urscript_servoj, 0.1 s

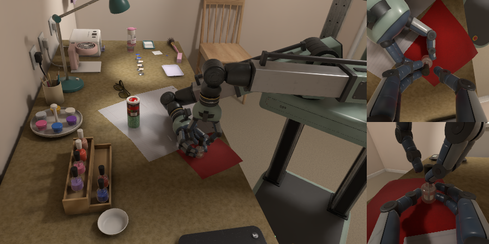R joints 56 66 131 65 -109 -34, 441 -378 22, 46 86 -23, 89 -46 3, 23, tips 0 -19 145, 12 22 147, -12 21 146. L joints -54 91 248 0 -91 -16, 444 -371 73, 0 0 -100, -34 94 0, 22, tips 0 20 146, 12 -18 147, -12 -19 147. Torso joints 544. Camera 1099 -67 656, -70 -41 -58, -55 83 8
servoj([0.9806, 1.1508, 0.131, 1.1361, -1.9040, -0.5868]) # right
rq_move(208) # right
set_thumb([0.000, -0.019, 0.145]) # right
set_index([0.012, 0.022, 0.147]) # right
set_middle([-0.012, 0.021, 0.146]) # right
servoj([-0.9406, 1.5923, 0.248, 0.0007, -1.5908, -0.2813]) # left
rq_move(211) # left
set_thumb([0.000, 0.020, 0.146]) # left
set_index([0.012, -0.018, 0.147]) # left
set_middle([-0.012, -0.019, 0.147]) # left
set_torso([0.544])

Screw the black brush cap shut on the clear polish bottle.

servoj([0.9805, 1.1497, 0.131, 1.1358, -1.9032, -0.5869]) # right
rq_move(238) # right
set_thumb([0.000, 0.007, 0.133]) # right
set_index([0.012, 0.000, 0.139]) # right
set_middle([-0.012, 0.002, 0.139]) # right
servoj([-0.9406, 1.5911, 0.248, 0.0077, -1.5873, 0.3343]) # left
